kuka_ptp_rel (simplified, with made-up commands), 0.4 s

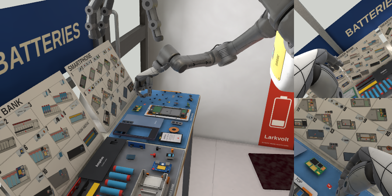R joints 33 39 -47 108 26 -64 55, 653 -139 894, 2 18 -98, 99 17 5, 0, tips 18 42 122, 19 59 124, 7 47 74, -11 44 65. L joints 16 94 27 117 94 -94 33, 483 505 1346, 0 0 -100, -100 0 0, 104, tips 9 10 133, 25 -112 135, 6 -113 135, -11 -113 131. Torso joints 794. Base. Camera 299 1016 1464, 25 -87 -43, -96 -27 -1

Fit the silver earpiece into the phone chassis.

R: PTP_REL {A1 -3.09, A2 -9.58, A3 -3.04, A4 4.94, A5 -15.69, A6 -14.95, A7 13.96}
L: PTP_REL {A1 0.10, A2 0.15, A3 -0.22, A4 0.06, A5 0.05, A6 0.14, A7 0.12}
